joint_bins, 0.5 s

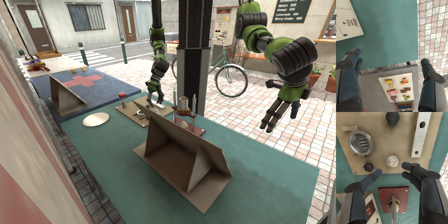R joints -15 -30 108 -36 -55 -116, 310 -215 889, 0 1 -100, -83 56 0, 42, tips 0 -30 146, 12 29 147, -12 29 146. L joints 4 42 45 -35 -107 -64, 660 324 1033, 0 0 -100, -58 82 0, 126, tips 0 75 145, 12 -74 147, -12 -74 147. Torso joints 821. Base. Camera 1168 19 1358, -84 -15 -52, -16 99 -4

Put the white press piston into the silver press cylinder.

127 128 128 127 127 129 87 128 128 128 128 128 128 128 128 128 128 128 128 128 128 128 255 128 128 128 128 128 128 128 128 128 128 128 128 128
